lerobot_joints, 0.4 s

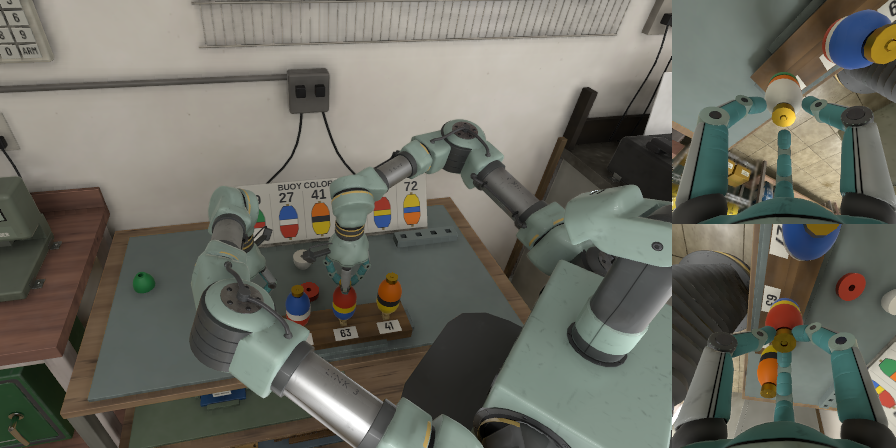R joints 106 25 -102 105 -107 98 -76, 468 -82 189, 0 1 -100, 55 -84 -1, 21, tips 0 -19 145, 17 9 145, -14 9 145. L joints 105 12 -110 63 -100 99 -125, 609 87 188, 0 1 -100, -77 -63 0, 47, tips 0 32 147, 27 -16 146, -27 -15 147. Torso joints 287. Base. Camera 104 456 890, 46 -62 -63, -79 -61 3
{"right_j1.pos": 106.1, "right_j2.pos": 25.2, "right_j3.pos": -101.8, "right_j4.pos": 104.7, "right_j5.pos": -106.9, "right_j6.pos": 97.7, "right_j7.pos": -76.1, "right_grip.pos": 14, "right_thumb_x.pos": 0.0, "right_thumb_y.pos": -18.6, "right_thumb_z.pos": 144.9, "right_index_x.pos": 16.8, "right_index_y.pos": 9.1, "right_index_z.pos": 144.9, "right_middle_x.pos": -14.4, "right_middle_y.pos": 9.0, "right_middle_z.pos": 144.8, "left_j1.pos": 104.9, "left_j2.pos": 12.5, "left_j3.pos": -109.9, "left_j4.pos": 63.0, "left_j5.pos": -100.1, "left_j6.pos": 99.2, "left_j7.pos": -124.5, "left_grip.pos": 33, "left_thumb_x.pos": 0.0, "left_thumb_y.pos": 31.6, "left_thumb_z.pos": 146.8, "left_index_x.pos": 26.6, "left_index_y.pos": -16.0, "left_index_z.pos": 146.4, "left_middle_x.pos": -27.2, "left_middle_y.pos": -15.3, "left_middle_z.pos": 146.6, "t1.pos": 286.9, "forward.pos": 0.0, "left.pos": 0.0, "turn_left.pos": 0.0}

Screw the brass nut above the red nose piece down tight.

{"right_j1.pos": 102.7, "right_j2.pos": 25.7, "right_j3.pos": -96.9, "right_j4.pos": 105.0, "right_j5.pos": -111.8, "right_j6.pos": 102.9, "right_j7.pos": -21.8, "right_grip.pos": 4, "right_thumb_x.pos": 0.0, "right_thumb_y.pos": 2.4, "right_thumb_z.pos": 132.9, "right_index_x.pos": -10.2, "right_index_y.pos": -4.9, "right_index_z.pos": 125.9, "right_middle_x.pos": 11.5, "right_middle_y.pos": -8.0, "right_middle_z.pos": 125.8, "left_j1.pos": 112.5, "left_j2.pos": 20.5, "left_j3.pos": -109.4, "left_j4.pos": 76.0, "left_j5.pos": -99.2, "left_j6.pos": 102.7, "left_j7.pos": -121.9, "left_grip.pos": 47, "left_thumb_x.pos": 0.0, "left_thumb_y.pos": 41.3, "left_thumb_z.pos": 146.5, "left_index_x.pos": 36.5, "left_index_y.pos": -21.3, "left_index_z.pos": 146.1, "left_middle_x.pos": -36.1, "left_middle_y.pos": -20.5, "left_middle_z.pos": 146.3, "t1.pos": 287.3, "forward.pos": 0.0, "left.pos": 0.0, "turn_left.pos": 0.0}
